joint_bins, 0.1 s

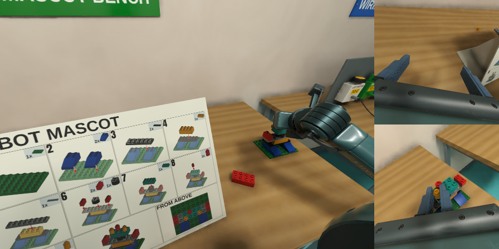R joints -9 64 22 135 -151 87 55, 428 -462 125, 71 -44 -56, -52 -85 1, 14. L joints -18 41 72 130 -84 98 -21, 302 435 159, 74 -34 -57, -42 -91 -1, 110. Torso joints 249. Base. Camera 114 -27 414, 79 -25 -57, -30 -95 0

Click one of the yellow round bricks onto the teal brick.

128 128 127 128 127 127 128 3 128 128 128 128 128 128 128 255 128 128 128 128
